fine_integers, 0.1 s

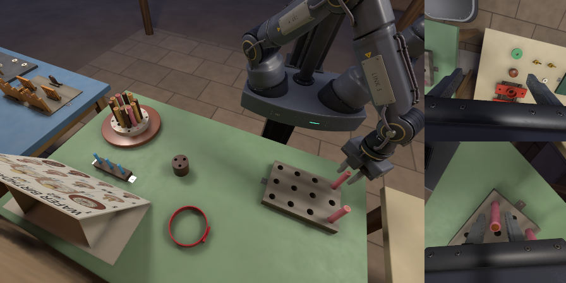R 388 149 110, 0 0 -100, 79 61 0, 32. L 330 439 264, 0 0 -100, 0 100 0, 110. Base. Camera 813 -169 659, -61 -16 -78, -28 96 3
38799,14948,10992,13859,28174,12,3224,33044,43939,26446,5,-31396,24,11000,0,0,0

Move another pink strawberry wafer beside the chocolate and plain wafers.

38782,14964,10999,13855,28176,7,1524,33050,43932,26445,4,-31408,6,11000,25,0,-2
